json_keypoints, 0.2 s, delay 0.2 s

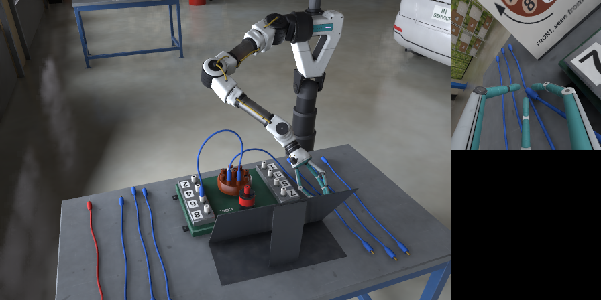R 629 -190 36, 71 36 -61, -54 -28 -79, 29, tips 0 -21 199, 18 11 199, -18 10 200. Base. Camera 1596 -787 935, -82 18 -54, 22 98 -1
{"arm": {"points": [544.8, -233.2, 109.3, 642.9, -183.4, 55.3, 616.0, -197.3, 16.3], "thumb": [0.0, -21.4, 199.3], "index": [18.0, 10.7, 199.4], "middle": [-18.1, 10.2, 199.6]}, "base": [0.0, 0.0, 0.000]}

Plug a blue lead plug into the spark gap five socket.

{"arm": {"points": [543.3, -233.9, 90.9, 637.7, -186.0, 31.6, 618.4, -195.9, 3.6], "thumb": [0.0, -16.6, 199.1], "index": [13.2, 8.2, 199.2], "middle": [-13.1, 7.3, 199.4]}, "base": [0.0, -0.2, 0.000]}
